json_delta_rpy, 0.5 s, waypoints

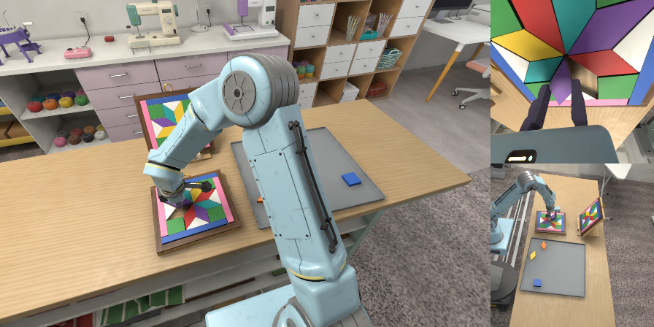R 477 233 913, 13 0 -99, -99 -5 -13, 33. Base. Head -17 45. Camera 18 161 1507, 68 -21 -71, -29 -96 0

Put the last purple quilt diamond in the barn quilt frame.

{"arm": {"position": {"x": 1.5, "y": 1.3, "z": -9.7}, "rotation": {"roll": 0.0, "pitch": -0.1, "yaw": 0.0}, "grip": 0.33}, "base": {"forward": 0.0, "left": 0.1, "turn_left": 0.0}}
